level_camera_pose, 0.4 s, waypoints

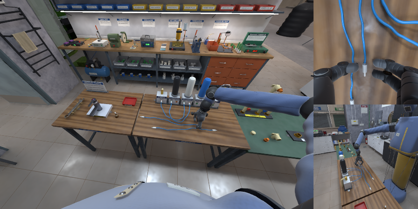R 365 833 525, -1 100 0, 14 0 99, 33, tips 0 -29 159, 15 27 160, -15 27 160. Base. Camera 859, 0 74 68, 100 0 0
R591708381499600500514500599033t500500500i500500500m500500500 B500500500

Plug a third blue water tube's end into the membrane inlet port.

R590714381500600500509500600023t500504500i500493500m500492500
